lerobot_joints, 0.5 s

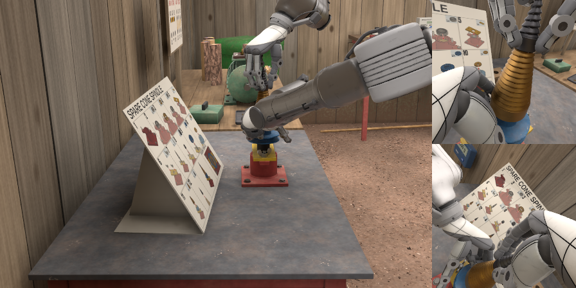R joints 106 58 -114 125 50 -38 81, 612 -75 254, 1 0 -100, 85 52 0, 14, tips 16 34 133, 26 61 134, 12 68 135, -11 47 60. L joints 69 42 -87 87 -87 9 -138, 609 -72 126, -22 -69 -69, -93 35 -6, 71, tips 9 9 133, 17 -108 136, 7 -47 81, -11 -44 71. Torso joints 711. Base. Camera 665 1177 474, 6 -96 -29, -100 -5 -3
{"right_j1.pos": 106.5, "right_j2.pos": 58.0, "right_j3.pos": -113.8, "right_j4.pos": 124.6, "right_j5.pos": 49.6, "right_j6.pos": -38.5, "right_j7.pos": 81.1, "right_grip.pos": 14, "right_thumb_x.pos": 15.9, "right_thumb_y.pos": 34.1, "right_thumb_z.pos": 133.5, "right_index_x.pos": 26.2, "right_index_y.pos": 61.3, "right_index_z.pos": 134.4, "right_middle_x.pos": 11.5, "right_middle_y.pos": 67.7, "right_middle_z.pos": 135.4, "right_ring_x.pos": -10.7, "right_ring_y.pos": 46.6, "right_ring_z.pos": 60.4, "left_j1.pos": 68.7, "left_j2.pos": 42.2, "left_j3.pos": -86.9, "left_j4.pos": 86.8, "left_j5.pos": -86.8, "left_j6.pos": 9.2, "left_j7.pos": -138.1, "left_grip.pos": 68, "left_thumb_x.pos": 8.8, "left_thumb_y.pos": 9.3, "left_thumb_z.pos": 133.3, "left_index_x.pos": 16.5, "left_index_y.pos": -107.5, "left_index_z.pos": 135.7, "left_middle_x.pos": 7.1, "left_middle_y.pos": -47.3, "left_middle_z.pos": 80.8, "left_ring_x.pos": -10.8, "left_ring_y.pos": -43.5, "left_ring_z.pos": 71.5, "t1.pos": 710.6, "forward.pos": 0.0, "left.pos": 0.0, "turn_left.pos": 0.0}

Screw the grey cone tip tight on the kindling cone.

{"right_j1.pos": 106.4, "right_j2.pos": 57.9, "right_j3.pos": -113.9, "right_j4.pos": 124.6, "right_j5.pos": 49.5, "right_j6.pos": -38.3, "right_j7.pos": 80.9, "right_grip.pos": 0, "right_thumb_x.pos": 16.0, "right_thumb_y.pos": 36.7, "right_thumb_z.pos": 133.3, "right_index_x.pos": 26.0, "right_index_y.pos": 61.1, "right_index_z.pos": 134.1, "right_middle_x.pos": 7.7, "right_middle_y.pos": 66.6, "right_middle_z.pos": 135.2, "right_ring_x.pos": -10.7, "right_ring_y.pos": 46.7, "right_ring_z.pos": 60.4, "left_j1.pos": 68.2, "left_j2.pos": 43.4, "left_j3.pos": -85.7, "left_j4.pos": 87.5, "left_j5.pos": -85.2, "left_j6.pos": 10.3, "left_j7.pos": -140.2, "left_grip.pos": 69, "left_thumb_x.pos": 9.1, "left_thumb_y.pos": 9.4, "left_thumb_z.pos": 133.3, "left_index_x.pos": 16.5, "left_index_y.pos": -111.8, "left_index_z.pos": 133.7, "left_middle_x.pos": 6.1, "left_middle_y.pos": -46.5, "left_middle_z.pos": 79.5, "left_ring_x.pos": -10.8, "left_ring_y.pos": -43.5, "left_ring_z.pos": 71.6, "t1.pos": 710.5, "forward.pos": 0.0, "left.pos": 0.0, "turn_left.pos": 0.0}
